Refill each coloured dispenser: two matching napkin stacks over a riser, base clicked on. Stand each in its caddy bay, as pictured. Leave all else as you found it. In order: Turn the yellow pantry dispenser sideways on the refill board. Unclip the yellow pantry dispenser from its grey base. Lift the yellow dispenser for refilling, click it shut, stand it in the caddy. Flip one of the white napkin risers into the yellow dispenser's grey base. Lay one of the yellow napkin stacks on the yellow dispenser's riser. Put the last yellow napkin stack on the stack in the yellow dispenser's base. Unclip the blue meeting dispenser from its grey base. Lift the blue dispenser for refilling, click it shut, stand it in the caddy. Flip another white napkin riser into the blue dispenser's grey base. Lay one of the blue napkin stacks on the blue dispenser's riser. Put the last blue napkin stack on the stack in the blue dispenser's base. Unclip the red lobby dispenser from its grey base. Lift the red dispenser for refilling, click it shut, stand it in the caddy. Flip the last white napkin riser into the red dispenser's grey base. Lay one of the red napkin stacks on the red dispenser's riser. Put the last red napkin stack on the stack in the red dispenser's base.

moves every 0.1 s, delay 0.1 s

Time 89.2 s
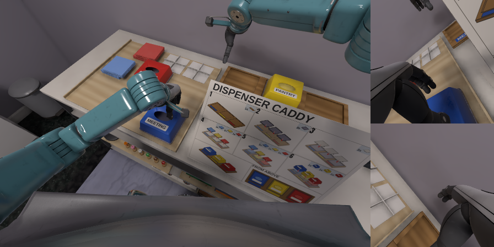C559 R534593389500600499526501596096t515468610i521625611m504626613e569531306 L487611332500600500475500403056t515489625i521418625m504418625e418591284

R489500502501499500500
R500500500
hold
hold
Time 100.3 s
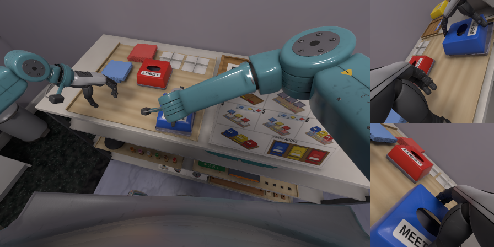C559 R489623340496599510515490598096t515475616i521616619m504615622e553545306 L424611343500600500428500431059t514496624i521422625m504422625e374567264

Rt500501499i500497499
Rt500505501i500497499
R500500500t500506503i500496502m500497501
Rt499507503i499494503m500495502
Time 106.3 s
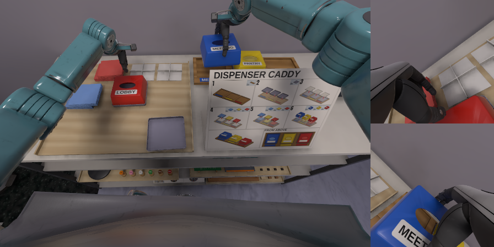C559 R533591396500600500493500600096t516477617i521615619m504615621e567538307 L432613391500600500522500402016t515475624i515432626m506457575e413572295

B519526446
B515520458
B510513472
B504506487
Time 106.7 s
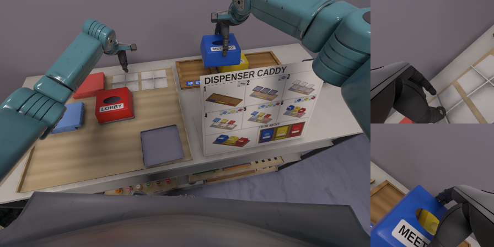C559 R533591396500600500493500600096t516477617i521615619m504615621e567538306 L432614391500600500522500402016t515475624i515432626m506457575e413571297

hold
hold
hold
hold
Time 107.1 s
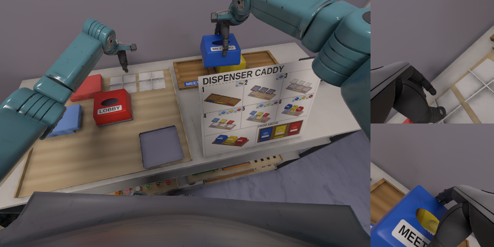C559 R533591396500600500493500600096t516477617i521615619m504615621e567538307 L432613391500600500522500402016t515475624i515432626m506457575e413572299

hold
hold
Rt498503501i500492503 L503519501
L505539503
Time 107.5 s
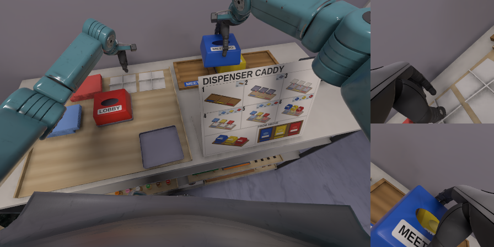C559 R533591396500600500493500600096t516477617i521615619m504615621e567538306 L433616391500600500522500402016t515475624i515432626m506457575e414572299

L506545503500501500500
L504538502
L502529500
L501522500
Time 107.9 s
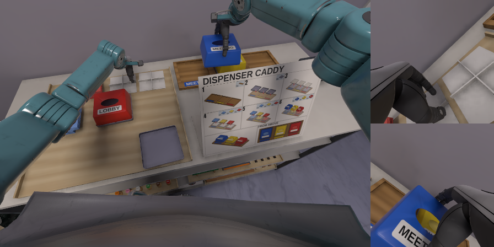C559 R533591396500600500493500600096t515477617i522615619m504615621e567538306 L434633392500600500521500402016t515475624i515432626m506457575e420576298

L500512500
L500504500
hold
hold
hold
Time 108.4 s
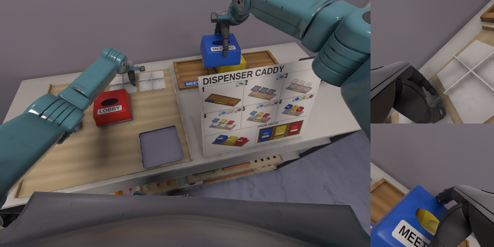C559 R533591396500600500493500600096t515477617i522615619m504615621e567538306 L434636392500600500521500402016t515475624i515432626m506457575e421576298

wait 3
L500499500t500496501i500506500
hold
Lt500495500i500506500
Lt500494500i501506500
Lt500495500i501506500
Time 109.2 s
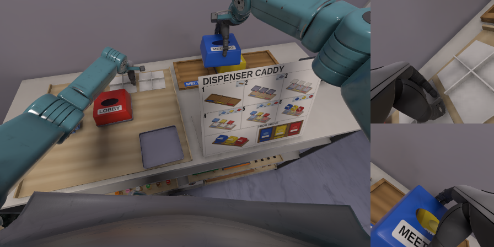C559 R533591396500600500493500600096t515477617i522615619m504615621e567538306 L434635392500600500521500402007t515470625i515439626m506457574e421576298

Lt500495500i501506500
Rt500503501i499493503m500494502 Lt500495500i500506500
Lt500494500i500506500
Lt500495499i501505499
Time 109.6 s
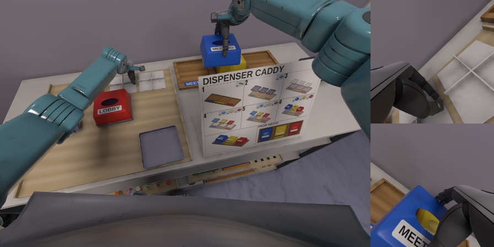C559 R533591396500600500493500600096t516477617i521615619m504615621e567538306 L434635392500600500521500402000t515464625i516446626m506457574e421576298

Lt500494499
Lt500497499i501504499
Lt500494498i501508498m500500498
Lt500492497i501510496m500500497
Li501509497m500500497
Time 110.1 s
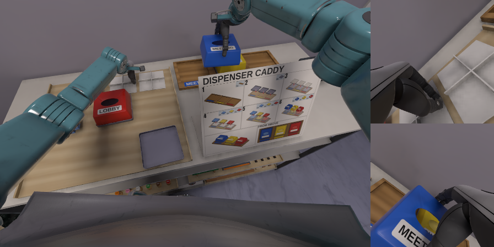C559 R533591396500600500493500600096t516477617i521615619m504615621e567538306 L434635392500600500521500402000t515462624i517448626m506457573e421576298

Lt501491497m500500497
L499498500500500501500m500500497
L496484499499500506500i502509497m500500497
L493469498497500512500
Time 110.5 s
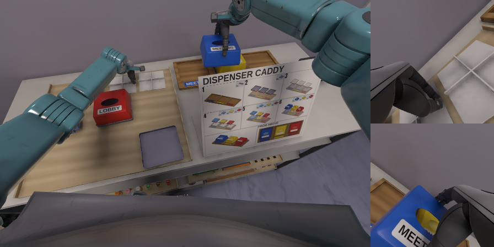C559 R533591396500600500493500600096t516477617i521615619m504615621e567538306 L434635392498600500521500402000t515461624i517448626m506457569e420576298

Rt498503501m500495501 L490459498497500513500m500500497
L487455498498500510500
L485452497m500500497
L484450496500500498500e478484502
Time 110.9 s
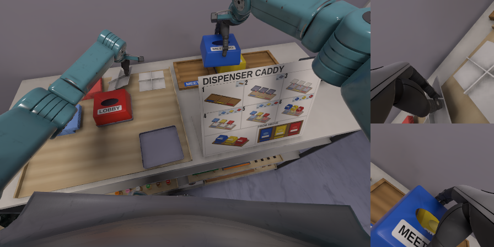C559 R533591396500600500493500600096t516477617i521615619m504615621e567538306 L429617391483598497521501402000t514461624i518448626m506457566e415571300

L487453497501500490500t502492498m500499498e476485498
L490457497503500484500
L494461497504500481500
L498466495504500481500t502492498m500499499
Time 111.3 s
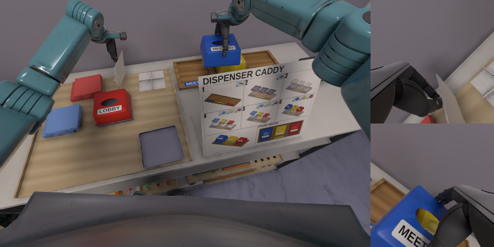C559 R533591396500600500493500600096t516477617i521615619m504615621e567538306 L424598390499600500521501402000t515460624i518449626m506456564e406566298

L507473487504500481500
L517480477503500481500
L527489468503501484500
L535498462502501487500
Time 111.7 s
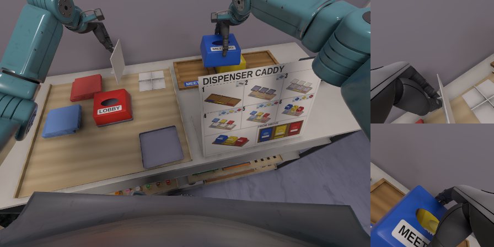C559 R533591396500600500493500600096t516477617i521615619m504615621e567538306 L430587383526596506521500402000t515459624i518449625m506455563e399571292

L540503459502501488500
Rt497503501i500493503m501495501 L540504459502501488500
L540504459501501488500t503494498
L541504459501501488500e500521479
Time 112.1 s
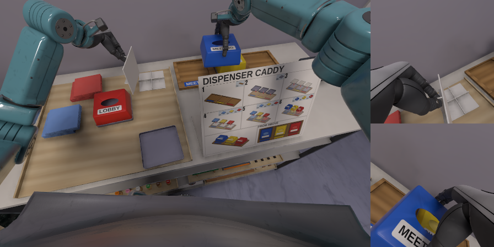C559 R533591396500600500493500600096t515477617i521615619m504615621e567538306 L447587366542590509519501402000t515459624i518450625m506455563e398582282

L541504459502501488500
L540504459502501488500
Rt500503501 L540503459501501488500
L540504459501501488500
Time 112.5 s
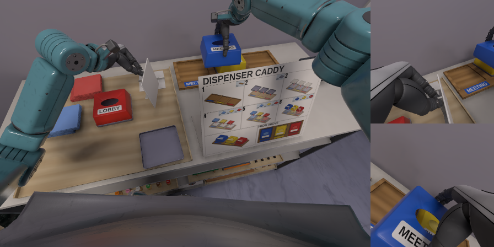C559 R533591396500600500493500600096t514477617i522615620m504615621e567538306 L464588349557581511519501402000t516459624i518450625m506455563e400591273

L540504459502501489500
L537503462502501489500
L524501476501501493500
hold
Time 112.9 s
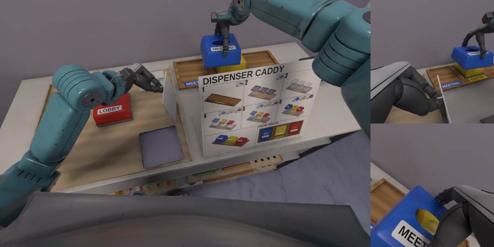C559 R533591396500600500493500600096t515477617i522615620m504615621e567538306 L481589332569571512518500402000t516461624i518448626m506455563e406599264

hold
hold
L500500500
B496498503
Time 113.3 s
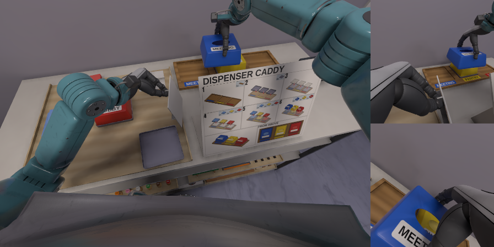C559 R533591396500600500493500600096t515477617i522615620m504615621e567538306 L481589332570571512517500402000t516461624i518448626m506455563e406599264

B484494509
Rt500503501m500495501 B469490517
B459486522
B458485523
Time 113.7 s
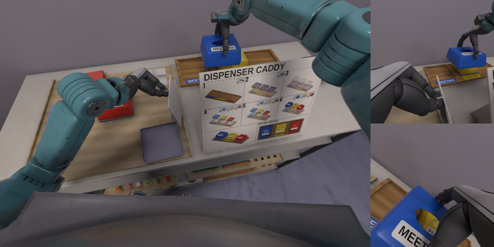C559 R533591396500600500493500600096t515477617i522615620m504615621e567538304 L481589331570571512517500401000t516461624i518448626m506455563e407599260

Lt504491497 B465488520
B479493512
hold
hold
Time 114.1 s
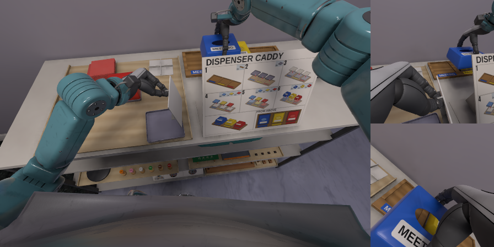C559 R533590396500600500493500600096t516477617i522615620m504615621e567538307 L481589332570571513517500402000t516461624i517448626m506455563e406599265

hold
hold
hold
hold
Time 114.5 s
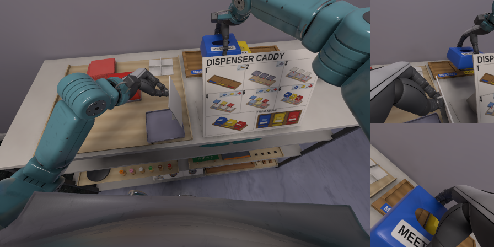C559 R533591396500600500493500600096t516477617i522615620m504615621e567538306 L481589332570571512517500402000t516461624i518448626m506455563e406599264

hold
L494517499501495494500
L489532497501491488500
L487537496501490487500
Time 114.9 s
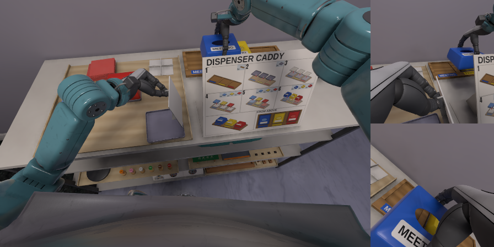C559 R533591396500600500493500600096t516477617i522615620m504615621e567538306 L480594331573567516522499402000t516461624i518448626m506455563e405602253

L490533498502492489500
L494527499501495493500
L495520499501498496500
L490511498501499497500
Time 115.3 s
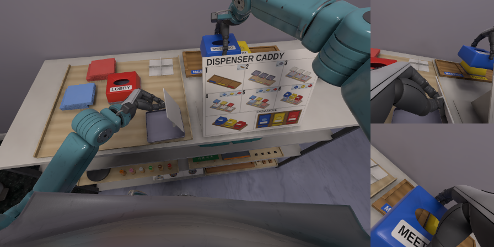C559 R533591396500600500493500600096t516477617i522615620m504615621e567538306 L477606331579556524530497405000t516461624i518448626m506455563e405604240

L483506497
L478504496500500498500
L475503496500500497500
L472504495500500496500
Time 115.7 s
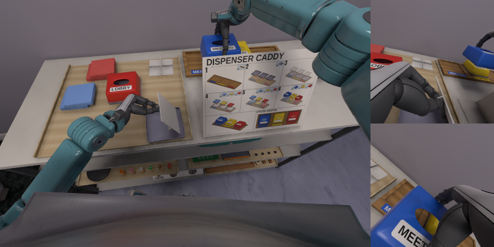C559 R533591396500600500493500600096t516477617i522615620m504615621e567538306 L469609330581553525531497405000t516461624i518448626m506455563e397600234

L471506494501500496500
L471510495501500496500
L472514495501500496500e473476491
L475517496501500496500
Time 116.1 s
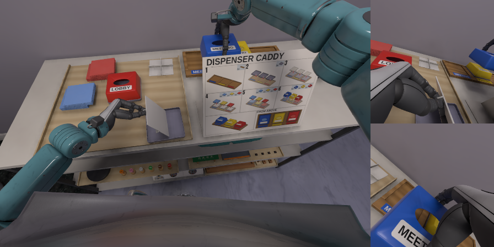C559 R533591396500600500493500600096t516477617i522615620m504615621e567538306 L457612328584548525531496405000t516461624i518448626m506455563e386591229

L480519496500500496500
L493517498500500497500
L508513501500500498500
L519508504
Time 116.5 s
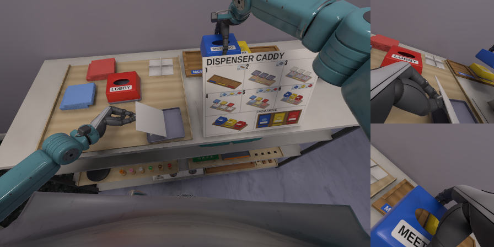C559 R533590396500600500493500600096t516477617i522615620m504615621e567538306 L451619326587543525530495405000t516461624i518448626m506455563e383588229

L524503505
L526502504500500500500
L524501504
L515501503
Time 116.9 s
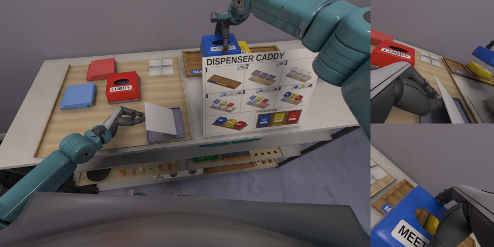C559 R533590396500600500493500600096t516477617i522615620m504615621e567538306 L460620328587543525530495405000t517461624i518448626m506455563e390595230

hold
hold
hold
hold
L498501499
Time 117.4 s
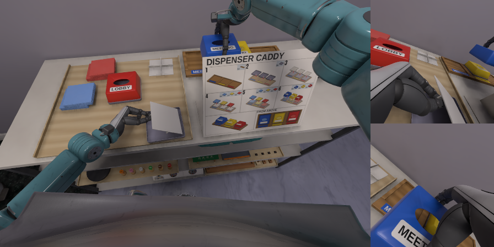C559 R533590396500600500493500600096t516477617i522615620m504615621e567538306 L464620329587543525530495405000t517461624i518448626m506455563e394598230

L496501499
L496501499
hold
hold
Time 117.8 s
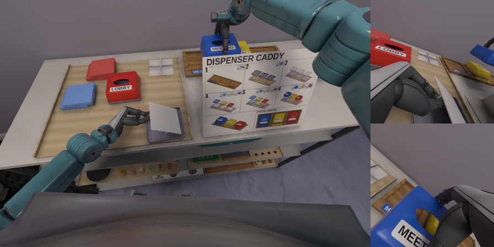C559 R533591396500600500493500600096t516477617i522615620m504615621e567538306 L463621328587543525530495405000t517461624i518448626m506455563e393597230

hold
Lt501496499i500505499
Lt499500500i500501500
Lt500501500i500499500
Lt500501500i500498500
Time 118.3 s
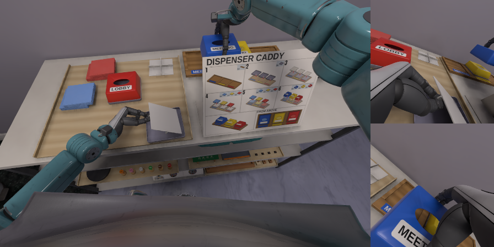C559 R533590396500600500493500600096t516477617i522615620m504615621e567538306 L463621328587543525530495405000t516463625i517448626m506455563e393597230

Lt501501499i500497500
Lt501502499i500495500
Lt500507499i498487499m500501504
Li498485499m500500506
